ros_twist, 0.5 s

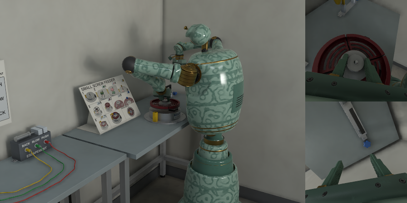R 512 -481 187, 0 0 -100, 95 -31 0, 69. L 354 7 124, 20 -70 -68, -96 -27 -1, 41. Base. Camera -764 1918 784, 51 -81 -29, -84 -54 0

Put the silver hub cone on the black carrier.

right_twist: {linear: {x: 0.000, y: 0.000, z: 0.000}, angular: {x: 0.00, y: 0.00, z: 0.00}}
right_gripper: {position: 0.069}
left_twist: {linear: {x: 0.001, y: -0.001, z: -0.003}, angular: {x: -0.01, y: 0.00, z: 0.00}}
left_gripper: {position: 0.031}
cmd_vel: {linear: {x: 0.000, y: 0.000}, angular: {z: 0.000}}
